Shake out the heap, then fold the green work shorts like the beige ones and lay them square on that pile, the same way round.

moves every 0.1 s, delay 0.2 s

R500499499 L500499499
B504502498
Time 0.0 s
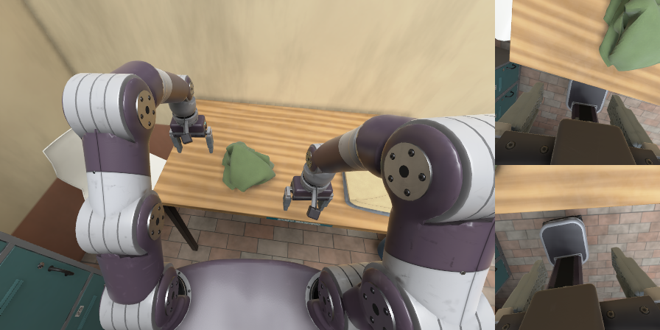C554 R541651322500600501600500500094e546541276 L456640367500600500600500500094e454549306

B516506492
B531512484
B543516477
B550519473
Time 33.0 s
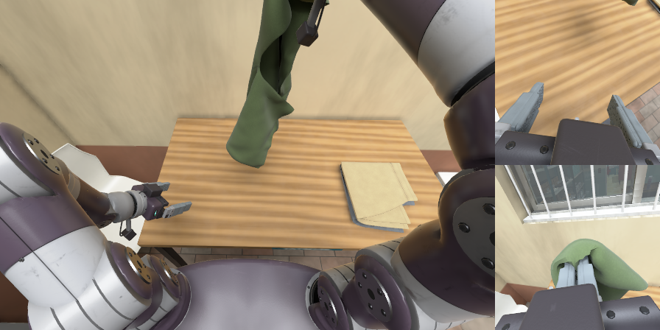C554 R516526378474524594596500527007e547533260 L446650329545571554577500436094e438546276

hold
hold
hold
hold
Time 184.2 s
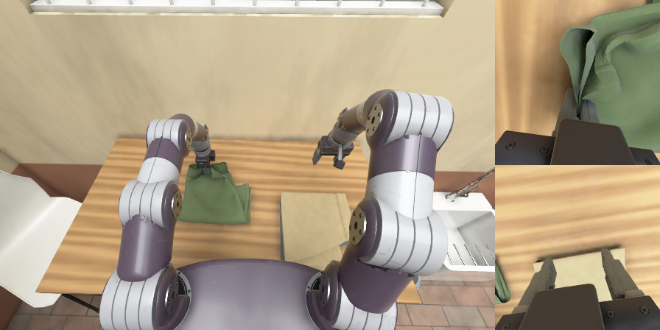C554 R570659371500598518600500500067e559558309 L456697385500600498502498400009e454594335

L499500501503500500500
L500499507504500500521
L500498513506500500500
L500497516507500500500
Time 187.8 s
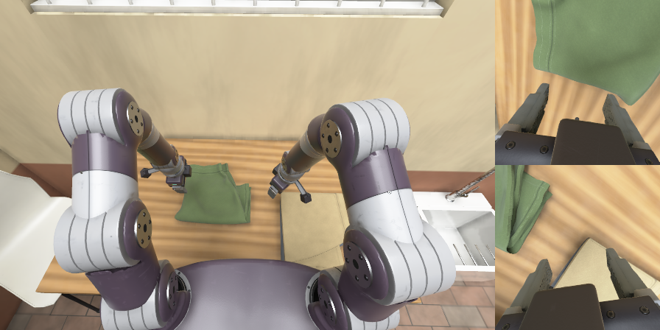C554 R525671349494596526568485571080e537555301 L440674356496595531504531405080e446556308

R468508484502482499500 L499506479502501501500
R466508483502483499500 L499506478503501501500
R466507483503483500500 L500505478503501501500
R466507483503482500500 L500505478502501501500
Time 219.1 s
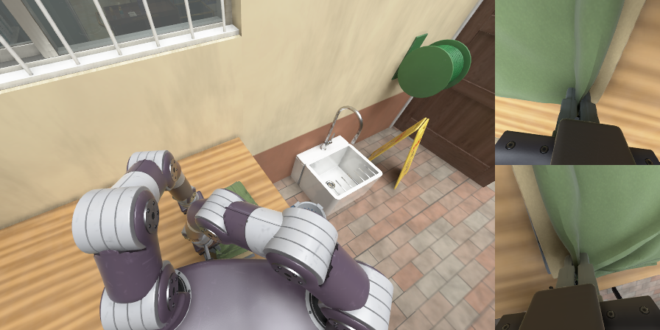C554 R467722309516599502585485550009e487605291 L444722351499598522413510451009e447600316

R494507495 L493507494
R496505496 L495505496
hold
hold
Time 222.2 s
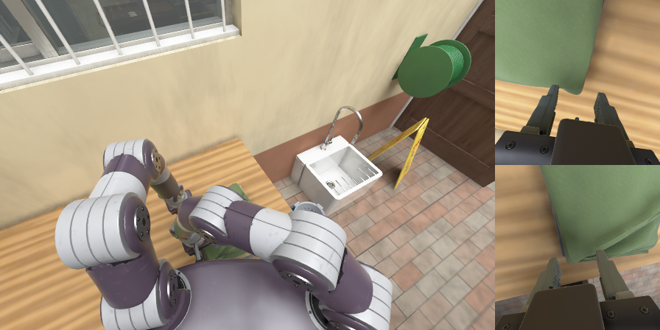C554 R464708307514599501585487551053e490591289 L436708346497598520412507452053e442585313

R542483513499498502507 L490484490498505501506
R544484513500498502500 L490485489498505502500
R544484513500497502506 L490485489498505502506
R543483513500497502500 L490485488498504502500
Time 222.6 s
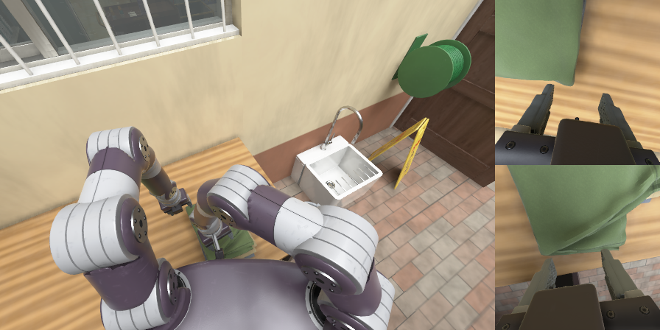C554 R480700312510599500584491553066e501580294 L432702342497598518410505457066e439578312

R544483513500498502506 L490484489498504501507
R544484513500498502500 L489485490499505501500
R543484514500498502507 L489485489498505502506
R543484514500497502500 L490485489498504502500
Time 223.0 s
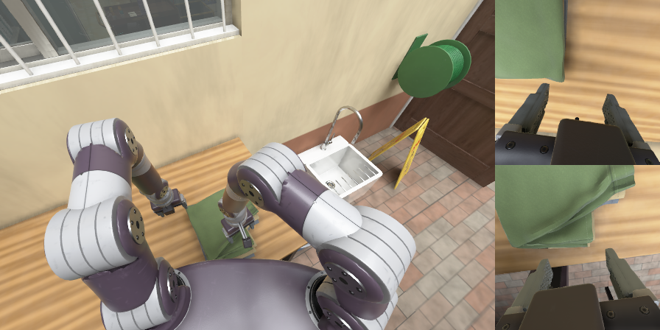C554 R498693318506600500582495556078e515571298 L427695338496599516407502463079e435571311

R543484513500497502506 L490484489498504502506
R543484513500498502500 L490485489498504501500
R540485512500498501503 L491486490498504501503
R533487510500498501500 L492489491498504501500
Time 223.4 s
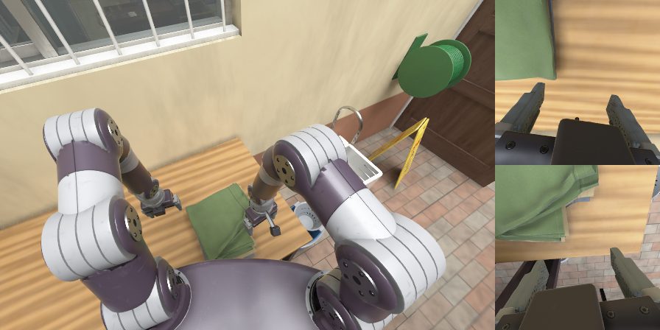C554 R517686325501600500580499560091e528565300 L422688334495599514404499470091e432564308

R523491507 L495492493
R512495504 L497496496
L499498499
hold
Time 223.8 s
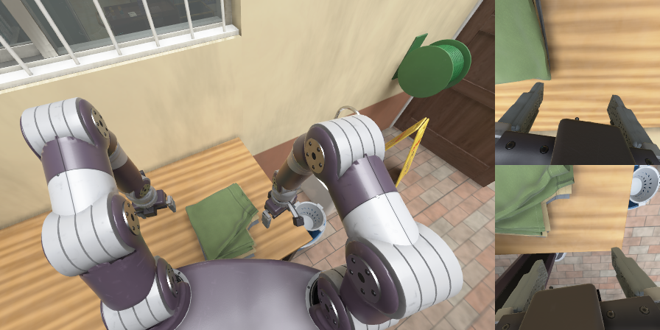C554 R527682328500600500579500561094e536562300 L419685331494599512403498474094e430561308

R501500499500500500500 L501499499
hold
hold
R494504506501500501493
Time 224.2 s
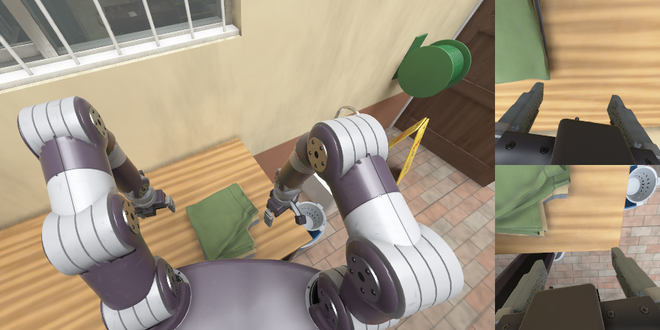C554 R528682329500600500579500561094e536562300 L420685331494599512404498474094e430561308

R487509514502500502480
R480514522503501502500
R475518527505501503487
R472520530506501504500
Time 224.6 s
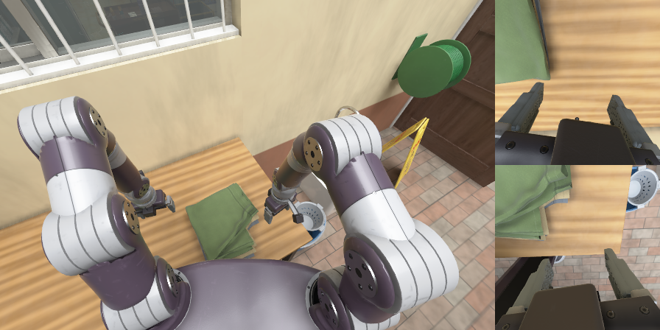C554 R523686334498600502579500561074e533566305 L420685331494599512404498474094e430561308

R471520531506501504486
R471520532506501504500
R471521532506501505489
R473521530506501505500
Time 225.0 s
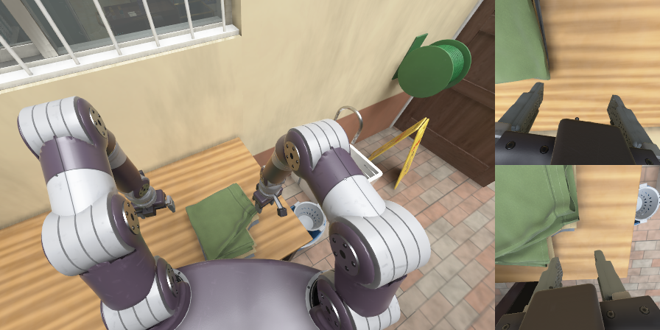C554 R512694345494599508580500560047e526576312 L420685331494599512404498474094e430561307

R475521527505501504493
R478521523505501503500
R482522520504501503493
R484522517504501503500
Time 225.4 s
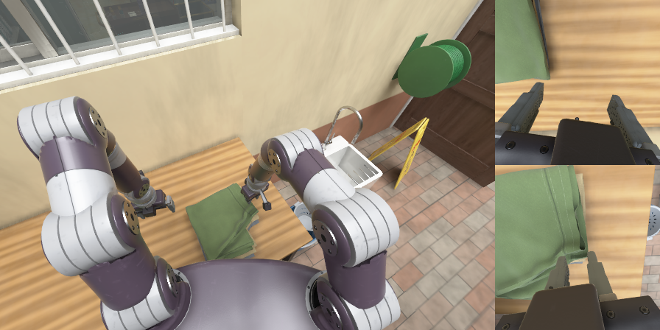C554 R500704358489598515581500558029e521588317 L420685331494599512404498474094e430561307

R486521515504501503497
R488517513
R492512509503500502500
R496506505
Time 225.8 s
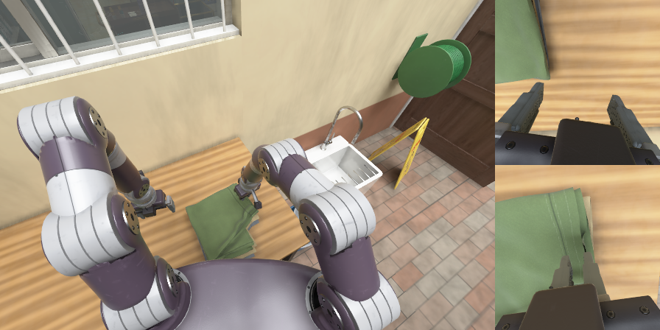C554 R494712364487597519582500558019e518598320 L420685331494599512404498474094e430561307

R499501501
hold
hold
hold
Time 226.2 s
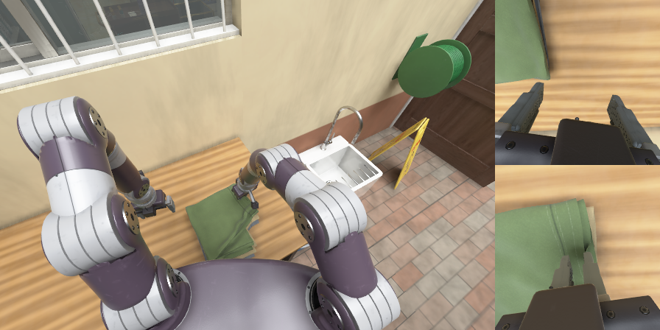C554 R492715366485597521582500558019e517601321 L420685331494599512404498474094e430561307

R501501499
R502503498
R502505497
R502505496500501500500
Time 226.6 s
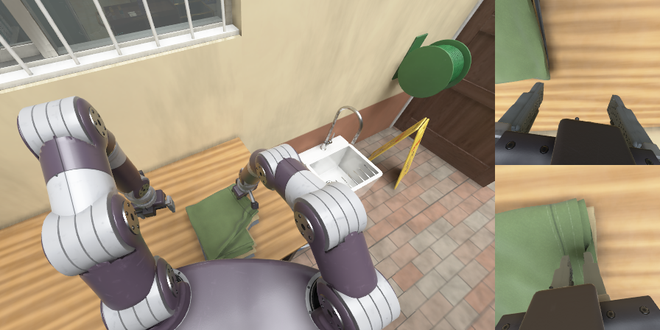C554 R492716366485597521582500558019e517601321 L420685331494599512404498474094e430561307

R501505496
R501504497
R501504497
R502504497
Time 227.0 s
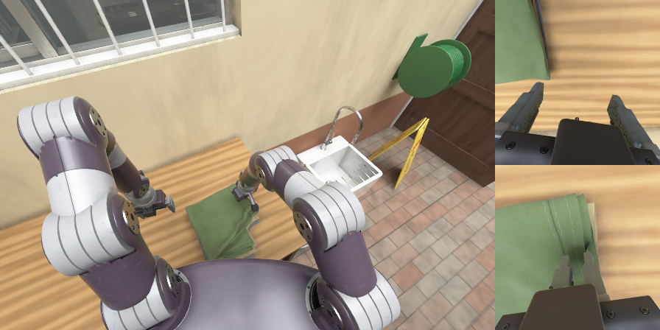C554 R493718365486597521582500557019e517603321 L420685331494599512404498474094e430561307

R502505497
R502505496
R502504496
R502504496
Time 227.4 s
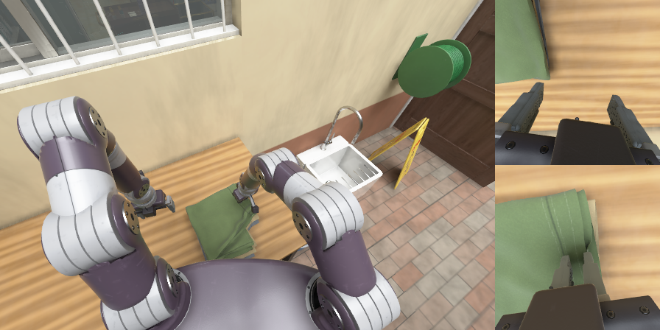C554 R493720364486597521582500557019e517605321 L420685331494599512404498474094e430561307

R502503495
R503502494
R503502495
R504502495
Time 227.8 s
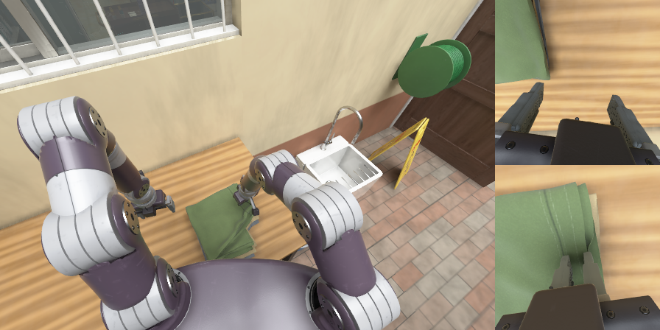C554 R494722363486597521582500557019e517605320 L420685331494599512404498474094e430561307

R504501494
R504500494
R503500494
R504501494
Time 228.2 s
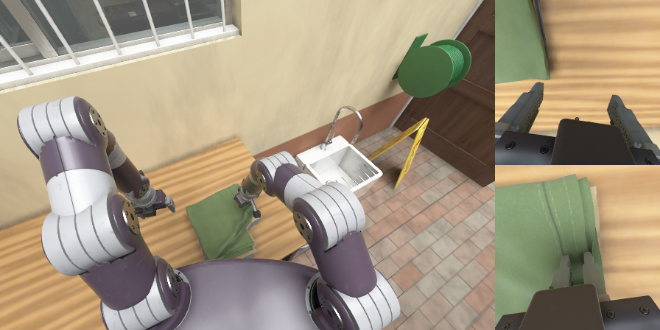C554 R495723361485597521582500557019e518606319 L420685331494599512404498474094e430561307

R504501494
R504500494
R504500494
R504500494
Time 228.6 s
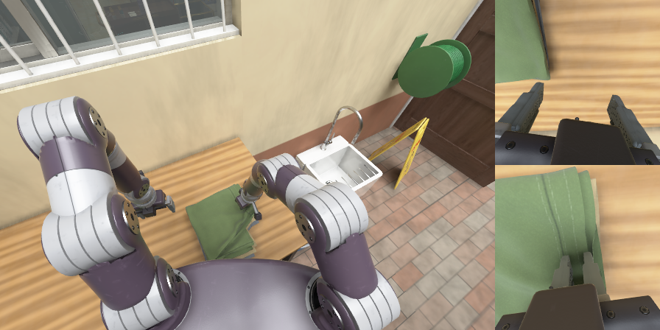C554 R496723359486597521582500557019e519606318 L420685331494599512404498474094e430561307

R504500494
R504500493
R505500494
R505500494
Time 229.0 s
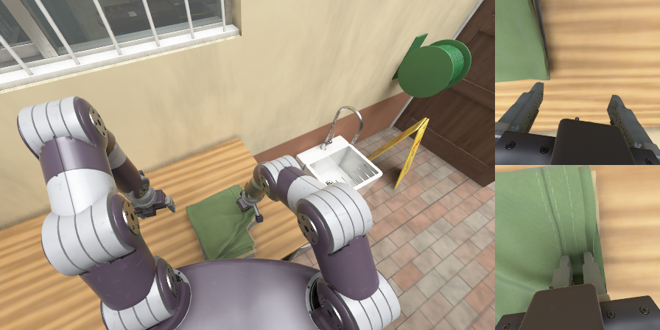C554 R497724356486597521582500557019e520606316 L420685331494599512404498474094e430561307

R504501494
R504500494
R504500494
R504500494
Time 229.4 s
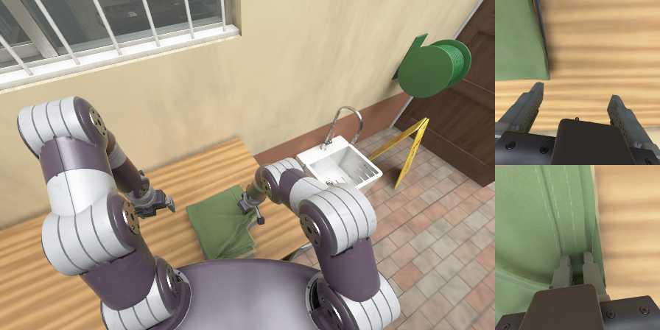C554 R499724355485597521582500557019e521606314 L420685331494599512404498474094e430561307

hold
hold
hold
hold
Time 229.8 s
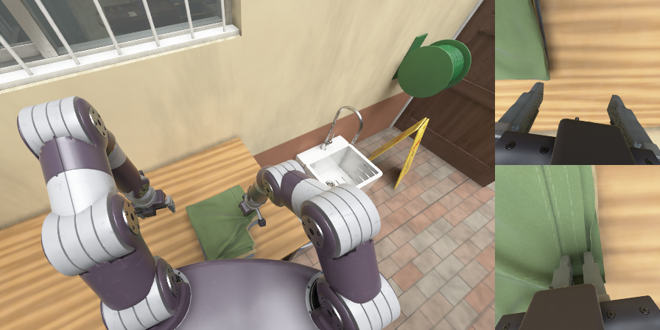C554 R499724353486597521582500557019e521606313 L420685331494599512404498474094e430561307

R502497498
R502493498
R502488498
R503484498500500500505
R505480496
R507477495500500500512
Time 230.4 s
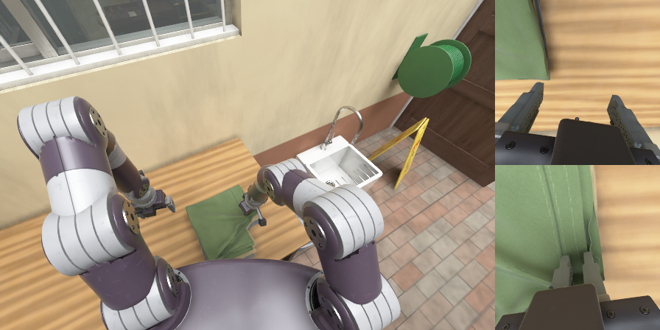C554 R500721353486597521582500557019e522602312 L420685331494599512404498474094e430561307

R511474492499499500500
R515471489498498499517
R522471484496498497500
R528472479493497495518
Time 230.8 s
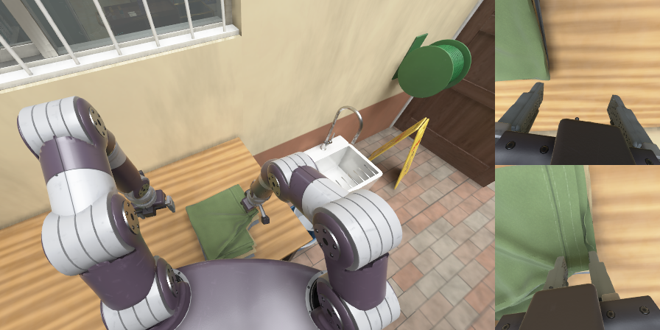C554 R503711350485597520582500558046e526591309 L420685331495599512404498474094e430561307

R532472476492496494500
R534472475492495494517
R535473474492495493500
R533474475492496493509
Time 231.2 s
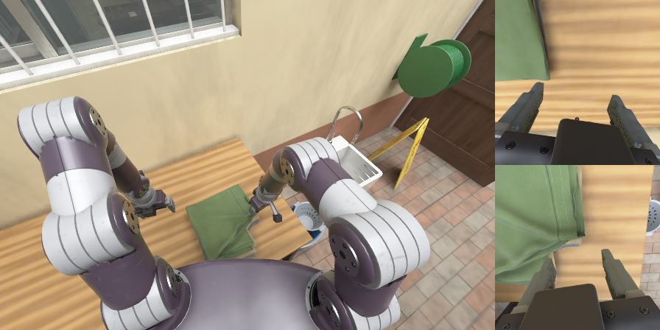C554 R516697341492599510578500562085e531577307 L420685331495599512404498474094e430561308

R528478479493497494500
R521484484495498496500
R512491491497498497500
hold
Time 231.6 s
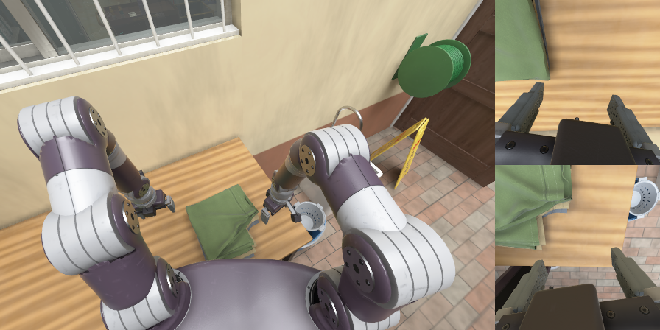C554 R527689333498600502575500566094e536568303 L420685331494599512404498474094e430561308

R501499499499500499500
hold
hold
hold
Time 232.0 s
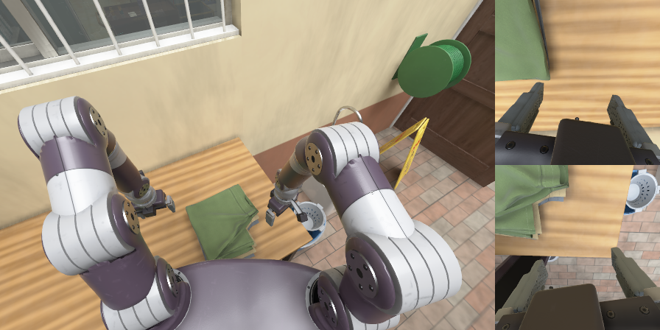C554 R529688332500600500575500566094e536567303 L420685331494599512404498474094e430561308

hold
hold
hold
hold
